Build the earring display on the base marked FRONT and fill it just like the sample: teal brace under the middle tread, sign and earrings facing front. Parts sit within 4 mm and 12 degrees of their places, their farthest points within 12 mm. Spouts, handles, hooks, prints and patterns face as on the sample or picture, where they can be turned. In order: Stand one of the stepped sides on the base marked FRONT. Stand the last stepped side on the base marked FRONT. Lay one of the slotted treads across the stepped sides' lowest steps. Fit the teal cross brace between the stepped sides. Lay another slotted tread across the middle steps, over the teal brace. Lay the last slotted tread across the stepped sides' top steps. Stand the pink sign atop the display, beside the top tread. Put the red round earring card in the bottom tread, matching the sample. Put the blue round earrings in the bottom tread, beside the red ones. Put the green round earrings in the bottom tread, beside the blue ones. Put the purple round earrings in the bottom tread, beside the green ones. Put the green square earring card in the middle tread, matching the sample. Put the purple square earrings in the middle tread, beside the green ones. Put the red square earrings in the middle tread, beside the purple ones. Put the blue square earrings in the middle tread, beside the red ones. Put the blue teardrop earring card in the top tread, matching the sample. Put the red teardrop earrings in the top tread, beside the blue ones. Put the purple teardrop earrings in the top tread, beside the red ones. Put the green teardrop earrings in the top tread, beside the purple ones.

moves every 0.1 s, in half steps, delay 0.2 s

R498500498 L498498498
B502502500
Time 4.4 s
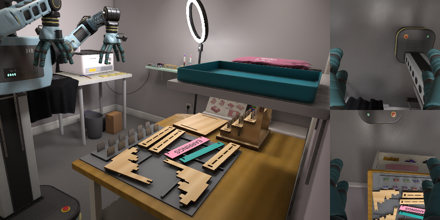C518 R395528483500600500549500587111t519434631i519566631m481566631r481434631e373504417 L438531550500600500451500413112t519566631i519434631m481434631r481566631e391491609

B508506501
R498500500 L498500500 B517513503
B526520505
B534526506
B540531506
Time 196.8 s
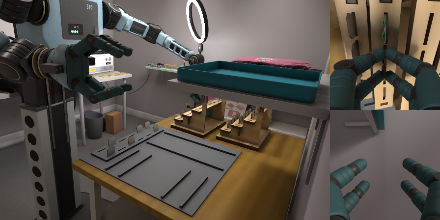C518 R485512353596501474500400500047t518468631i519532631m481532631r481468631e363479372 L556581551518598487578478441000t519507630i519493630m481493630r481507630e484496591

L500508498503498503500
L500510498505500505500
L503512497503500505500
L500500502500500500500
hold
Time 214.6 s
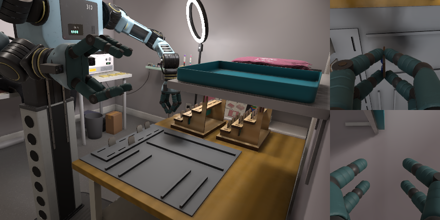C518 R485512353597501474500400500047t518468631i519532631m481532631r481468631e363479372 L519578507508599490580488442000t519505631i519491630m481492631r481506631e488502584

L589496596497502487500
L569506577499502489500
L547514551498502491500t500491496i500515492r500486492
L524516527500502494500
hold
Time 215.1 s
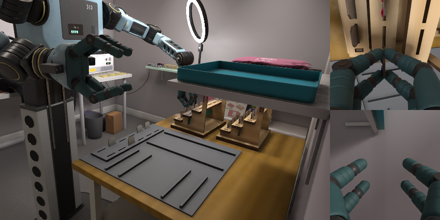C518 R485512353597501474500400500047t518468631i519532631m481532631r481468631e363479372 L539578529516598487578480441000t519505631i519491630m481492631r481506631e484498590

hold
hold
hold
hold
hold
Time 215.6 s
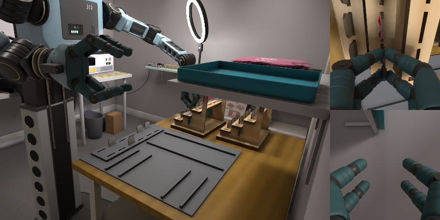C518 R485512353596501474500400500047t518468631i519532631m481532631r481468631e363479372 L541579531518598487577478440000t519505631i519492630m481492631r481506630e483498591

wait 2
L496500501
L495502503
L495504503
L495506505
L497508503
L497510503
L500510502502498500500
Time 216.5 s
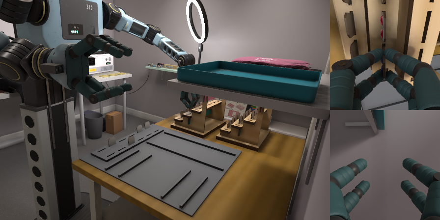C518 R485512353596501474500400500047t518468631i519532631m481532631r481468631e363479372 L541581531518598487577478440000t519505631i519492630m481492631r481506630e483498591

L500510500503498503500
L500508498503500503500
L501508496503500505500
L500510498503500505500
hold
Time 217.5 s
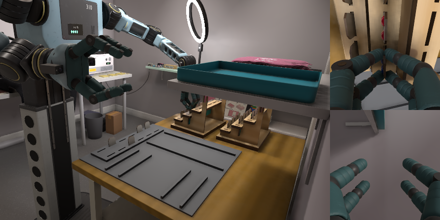C518 R485512353596501474500400500047t518468631i519532631m481532631r481468631e363479372 L541582531516598489578480440000t519506631i519492630m481493631r481507630e484499589

L498500501
L498496501
L498490501500502500500
L500484502498504500500
L501482502497506497500
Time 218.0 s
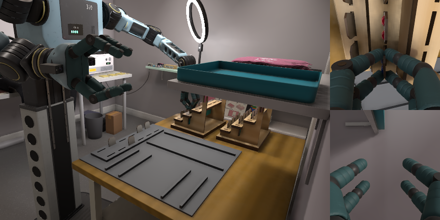C518 R485512353596501474500400500047t518468631i519532631m481532631r481468631e363479372 L541582531516598489578480440000t519506631i519492630m481493631r481507630e484499590

L501486502
L500496500
hold
L498504501
L498502501
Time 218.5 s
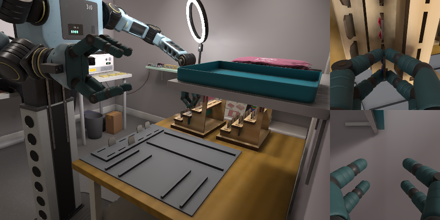C518 R485512353596501474500400500047t518468631i519532631m481532631r481468631e363479372 L541580531517598487576479438000t519506631i519492630m481493631r481507630e483498591

hold
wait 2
L498502501500502500500
L496504501
L496508501
L496512501
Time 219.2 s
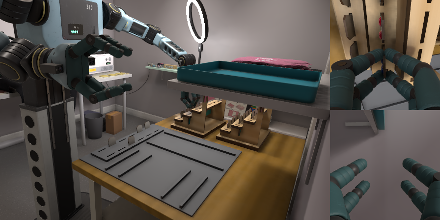C518 R485512353596501474500400500047t518468631i519532631m481532631r481468631e363479372 L541580531517598487575479438000t519506631i519492630m481493631r481507630e483498590

L498512500502500500500
L500510500503500503500
L500508498503500503500
L500508498503500505500
L500504500503500503500
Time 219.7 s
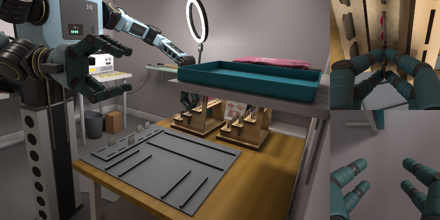C518 R485512353596501474500400500047t518468631i519532631m481532631r481468631e363479372 L541583531516598488576480438000t519506631i519492630m481493631r481507630e484499589

hold
hold
hold
Lt500494498i500509497m500510496r500491496
Lt500499499i500501499m500502499r500498499
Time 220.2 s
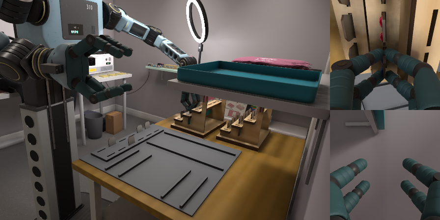C518 R485512353596501474500400500047t518468631i519532631m481532631r481468631e363479372 L541584531514598490576483437000t519506631i519492630m481493631r481507630e485500588

L498498501t500502500i500498500m500498500r500502500
L498496501t500504500i500497500m500496500r500504500
L498486501t500508500i500494500m500494500r500506500
L493476502i500493500m500494500r500506500
L483466502500498500500i500497501m500497500r500503501
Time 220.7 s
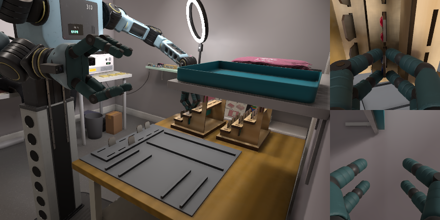C518 R485512353596501474500400500047t518468631i519532631m481532631r481468631e363479372 L541583531514598490576483437006t519510631i519488630m481489631r481511630e485500588

L467464500i500500501
L438474491501494502500r500501500
L408492479503494505500
L387514466503492505500
L377528455503494505500
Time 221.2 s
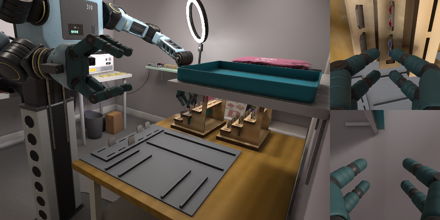C518 R485512353596501474500400500047t518468631i519532631m481532631r481468631e363479372 L532577529514599491578484439013t519515631i519485631m481486631r481514631e482496593

L375540446501494504500
L378548443500496506500
L380548445501496504500
L377546447501498504500
L374540450499498504500
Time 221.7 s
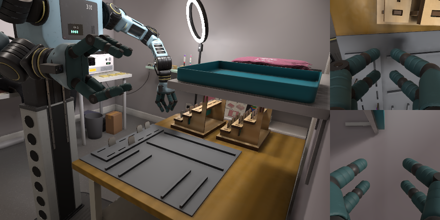C518 R485512353596501474500400500047t518468631i519532631m481532631r481468631e363479372 L505586518511599494581487442013t519515631i519485631m481486631r481515631e481503591

L378536453498496501500e500550467
L394534461
L419536470
L451542480
L478546490500500502500
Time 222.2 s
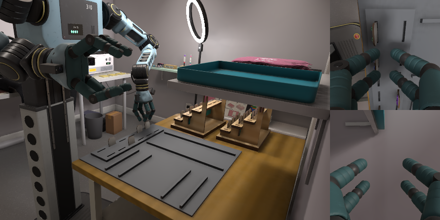C518 R485512353596501474500400500047t518468631i519532631m481532631r481468631e363479372 L480594508511599493582487444013t519515631i519485631m481486631r481515631e481514584

L495542497
L500534500
L502520500
hold
L500502502
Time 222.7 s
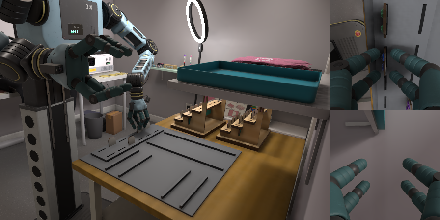C518 R485512353596501474500400499047t518468631i519532631m481532631r481468631e363479372 L478603507510599493582488444013t519515631i519485631m481486631r481515631e480519580

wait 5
L500500502
hold
hold
Lt500495500i500505500m500505500r500496500
hold
Lt500495500i500505500m500505500r500496500
Lt500495500i500505500m500505500r500496500
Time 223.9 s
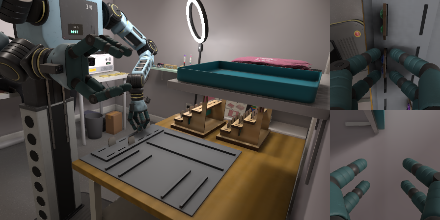C518 R485512353596501474500400500047t518468631i519532631m481532631r481468631e363479372 L478603507510599493582488444007t519511631i519488631m481489631r481512631e480519580

Lt500495500i500505500m500505500r500496500
Lt500497500i500505500m500505500r500496500
Lt500499499i500502499m500501499r500500501
Lt500495497i500507496m500507496r500494497
Lt500490495i500513493m500513493r500488494
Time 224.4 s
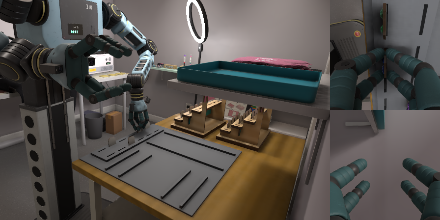C518 R485512353596501474500400500047t518468631i519532631m481532631r481468631e363479372 L478603507510599493582488444000t519508632i519492632m481492632r481509631e480519580

L500500502t500488495i500517492m500516492r500484492
L499492504i500516492
L497480503r500486493
L499460506
L500438508
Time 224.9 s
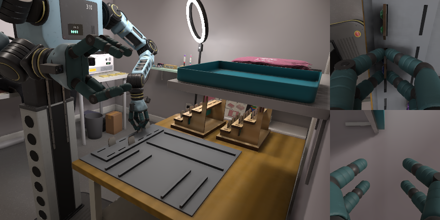C518 R485512353596501474500400499047t518468631i519532631m481532631r481468631e363479372 L478602507510599493582488444000t519507631i519493631m481494631r481508630e480518581

L516426518500498498500
L536424530
L565436545501498496500
L595452559501498496500
L615466570501498494500
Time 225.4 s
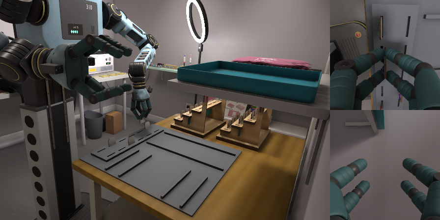C518 R485512353597500474500400500047t518468631i519532631m481532631r481468631e363479372 L484587511511599493582487445000t519507631i519493631m481494631r481508630e480509588

L624472574501498494500
L625470576501498494500
L623466576501500494500
L623460576500500494500
L621458575500502494500
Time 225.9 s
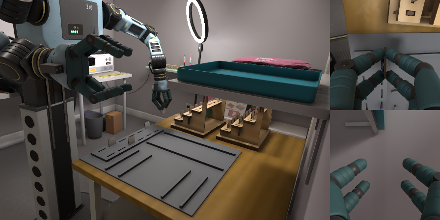C518 R485512353597501474500400500047t518468631i519532631m481532631r481468631e363479372 L510580527515599494583485446000t519507631i519493631m481494631r481508630e478496596

L622458574498502493500
L623460570498502493500
L628462565496504493500
L632466559496504493500
L633472554493506494500
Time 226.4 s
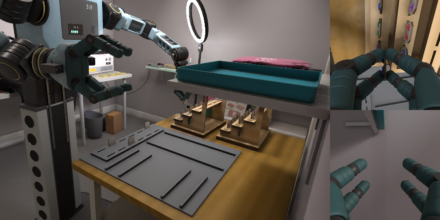C518 R485512353596501474500400500047t518468631i519532631m481532631r481468631e363479372 L539571543518598492581480445000t519507631i519493631m481494631r481508630e477491598

L635476546493506494500e546518454
L627486538491508494500
L611498527493506494500
L578512517495506495500
L545522509
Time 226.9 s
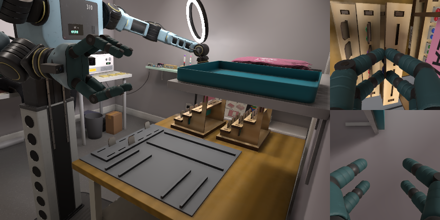C518 R485512353596501474501400500047t518468631i519532631m481532631r481468631e363479372 L568567553521597485578474442000t519507631i519493631m481494631r481508630e487495588

L519524505499502498500
hold
hold
L498500500
hold
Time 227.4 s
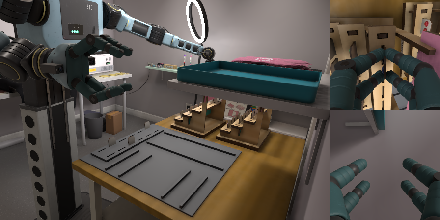C518 R485512353596501474500400500047t518468631i519532631m481532631r481468631e363479372 L574571554521596483576472441000t519507631i519493631m481494631r481508630e490498582

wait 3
L496498499
hold
hold
L498498500
hold
hold
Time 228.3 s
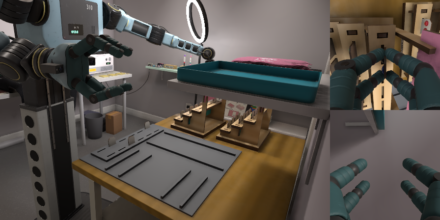C518 R485512353596501474500400500047t518468631i519532631m481532631r481468631e363479372 L574571554522596483576473441000t519507631i519493631m481494631r481508630e490498582

L498500501500502498500
L495504503502504499500m500514493r500485492
L493508504502506499500
L493512502502504499500
L496512501
L500512498503500503500
L501510496504500507500
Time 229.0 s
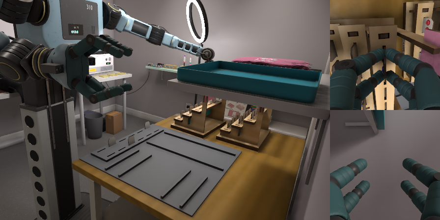C518 R485512353596501474500400500047t518468631i519532631m481532631r481468631e363479372 L573573554522596484574473439000t519507631i519493631m481494631r481508630e490499582

L501506496504500507500
L499502498503500503500
hold
L498498501
hold
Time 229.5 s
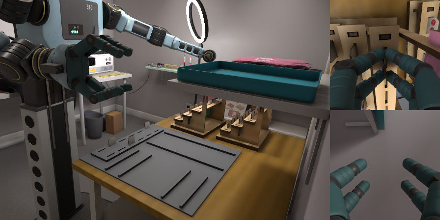C518 R485512353596501474500400500047t518468631i519532631m481532631r481468631e363479372 L574574553519597486575477438000t519507631i519493631m481494631r481508630e492500579

Lt500493497i500511495m500509496r500490495
Lt500498499i500503499m500502499r500498499
L498496500t500502500i500498500m500498500r500501500
Lt500504500i500497500m500497500r500503500
L498494501t500506500i500494500m500494500r500506500
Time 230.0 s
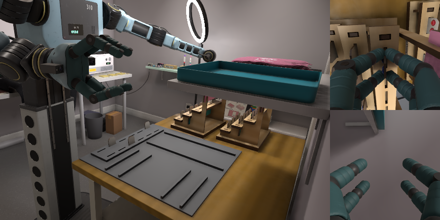C518 R485512353596501474500400500047t518468631i519532631m481532631r481468631e363479372 L574574554519597487575477438000t519507631i519492631m481493631r481509630e492500579

L495484503t500506500i500494500m500493500r500507500
L489472503t500504500m500495500r500503500
L476464496501498502500m500498500
L459466482503498505500
L433476456506498508500
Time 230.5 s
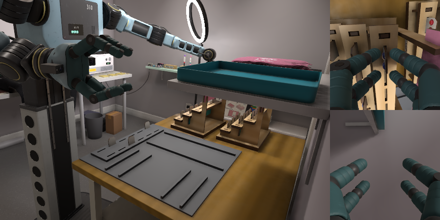C518 R485512353596501474500400500047t518468631i519532631m481532631r481468631e363479372 L573571554519597487575477438013t519515631i519485631m481486631r481515631e490498582

L410490432508498510500
L391504415507496512500
L381516409507496512500
L377524406507496512500
L375528405506496510500
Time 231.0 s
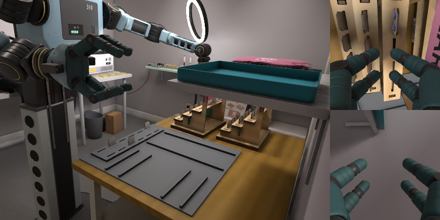C518 R485512353596501474500400500047t518468631i519532631m481532631r481468631e363479372 L556568541514599492578484439014t519515631i519485631m481486631r481514631e486496588

L375534405504496509500
L375536407502498507500
L376538409502498507500
L376538409
L376538411501498504500e515540456
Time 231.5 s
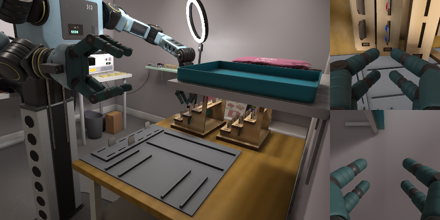C518 R485512353596501474500400500047t518468631i519532631m481532631r481468631e363479372 L529575521508600497580492441014t519515631i519485631m481486631r481514631e487500586

L376536411
L375534413500498502500
L373532413
L373530415498498500500
L372528417
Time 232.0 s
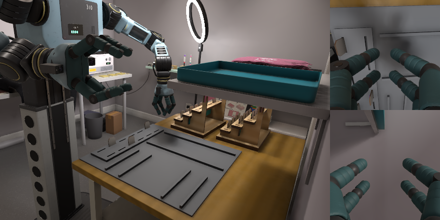C518 R485512353596501474500400500047t518468631i519532631m481532631r481468631e363479372 L501583501506600498581494442014t519515631i519485631m481486631r481514631e489511574

L370526418496498499500
L369526420494498499500
L369528422495498497500
L376528428495498497500
L392528438495498497500
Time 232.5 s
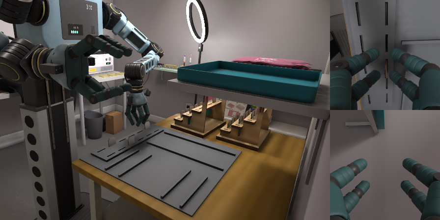C518 R485512352596501474500400499047t518468631i519532631m481532631r481468631e363479372 L473590482508600497582492443014t519515631i519485631m481486631r481514631e486526555

L415530452494498499500
L448538470
L475542485496500499500
L493542494
L500534498
